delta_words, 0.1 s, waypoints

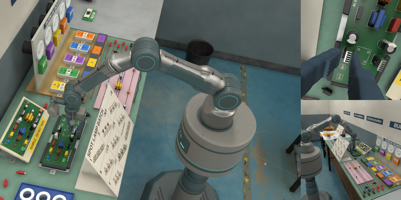R -156 1458 1129, -1 100 0, -99 -1 15, 20. Base. Camera 1523, 11 73 68, 99 -15 0

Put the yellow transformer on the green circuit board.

R right 1 up 34 away 52 ccw 5 B500501500
